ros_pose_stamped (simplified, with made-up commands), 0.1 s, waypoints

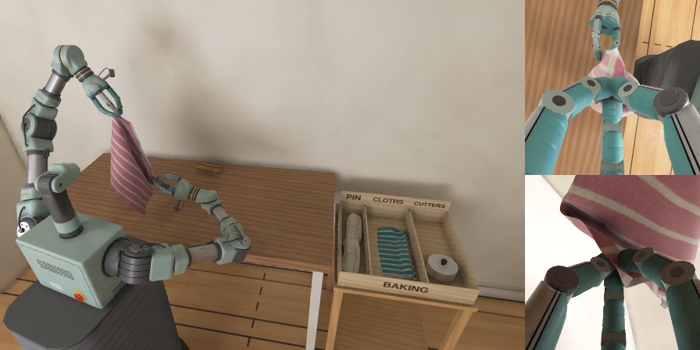R 465 26 1071, -17 94 30, -44 -34 83, 0, tips 0 -4 148, 10 8 147, -5 5 148. L 426 106 1393, 11 -53 -84, -66 -67 33, 0, tips 0 5 147, 4 -4 147, -11 -7 146. Base. Camera -457 -853 1880, 77 32 -55, 38 -93 -2
right_pose: {position: {x: 0.4652, y: 0.0263, z: 1.0708}, orientation: {x: -0.202, y: 0.557, z: 0.793, w: 0.137}}
right_gripper: {position: 0.0000}
right_thumb: {thumb_x: 0.0000, thumb_y: -0.0036, thumb_z: 0.1484}
right_index: {index_x: 0.0098, index_y: 0.0077, index_z: 0.1474}
right_middle: {middle_x: -0.0055, middle_y: 0.0050, middle_z: 0.1483}
left_pose: {position: {x: 0.4264, y: 0.1065, z: 1.3927}, orientation: {x: 0.902, y: -0.328, z: 0.149, w: 0.239}}
left_gripper: {position: 0.0001}
left_thumb: {thumb_x: 0.0000, thumb_y: 0.0053, thumb_z: 0.1467}
left_index: {index_x: 0.0043, index_y: -0.0041, index_z: 0.1475}
left_middle: {middle_x: -0.0111, middle_y: -0.0065, middle_z: 0.1462}
base: {forward: 0.0000, left: 0.0000, turn_left: 0.000}

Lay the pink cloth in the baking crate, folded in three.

right_pose: {position: {x: 0.4707, y: -0.0234, z: 1.0874}, orientation: {x: -0.236, y: 0.655, z: 0.708, w: 0.122}}
right_gripper: {position: 0.0157}
right_thumb: {thumb_x: 0.0000, thumb_y: 0.0160, thumb_z: 0.1366}
right_index: {index_x: -0.0115, index_y: -0.0062, index_z: 0.1336}
right_middle: {middle_x: 0.0161, middle_y: -0.0093, middle_z: 0.1324}
left_pose: {position: {x: 0.4212, y: 0.1304, z: 1.3693}, orientation: {x: 0.904, y: -0.325, z: 0.147, w: 0.237}}
left_gripper: {position: 0.0082}
left_thumb: {thumb_x: 0.0000, thumb_y: -0.0104, thumb_z: 0.1377}
left_index: {index_x: -0.0160, index_y: 0.0093, index_z: 0.1325}
left_middle: {middle_x: 0.0068, middle_y: 0.0040, middle_z: 0.1346}
base: {forward: -0.0003, left: 0.0002, turn_left: 0.001}
